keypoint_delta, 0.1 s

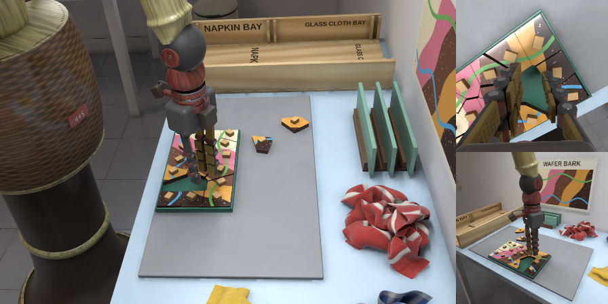R -115 693 786, 0 100 0, -59 -1 -81, 26. Camera 768, -6 64 77, 100 9 0

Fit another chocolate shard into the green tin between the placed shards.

R534501538505500499498500504
